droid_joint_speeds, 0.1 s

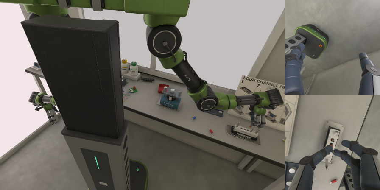R joints 78 35 62 32 -84 91, 254 -837 975, -10 -22 -97, -99 -12 12, 10, tips 0 -9 146, 12 30 146, -12 8 146. L joints 80 -1 77 33 -66 122, 195 548 765, -4 -24 -97, 87 47 -15, 126, tips 0 75 145, 12 -74 147, -12 -74 147. Torso joints 744. Base. Camera -487 -251 1663, 77 13 -63, 19 -98 4

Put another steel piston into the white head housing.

[0.00, 0.01, -0.05, -0.02, 0.04, 0.02, 1.00, 0.000, 0.000, 0.000, 0.000, 0.000, 0.000, 0.000, 0.000, 0.000, 0.00, 0.00, 0.01, 0.00, 0.00, 0.00, 0.00, 0.000, 0.000, 0.000, 0.000, 0.000, 0.000, 0.000, 0.000, 0.000, 0.000, 0.000, 0.000, 0.00]
